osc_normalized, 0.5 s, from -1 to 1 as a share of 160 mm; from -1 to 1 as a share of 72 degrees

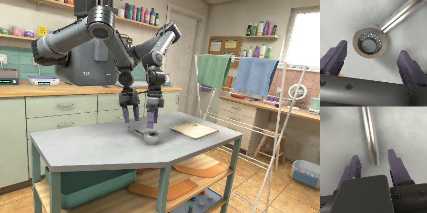R 331 47 67, 34 -2 -94, -8 -100 0, 52. L 474 40 91, 6 -3 -100, -52 85 -6, 92. Base. Camera 1055 -629 380, -62 75 -23, 76 65 10

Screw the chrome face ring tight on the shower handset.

[-0.183, 0.018, 0.285, 0.000, 0.000, 0.000, -0.10, -0.149, 0.074, 0.283, -0.045, -0.089, 0.005, -0.96, 0.000, 0.000, 0.000]
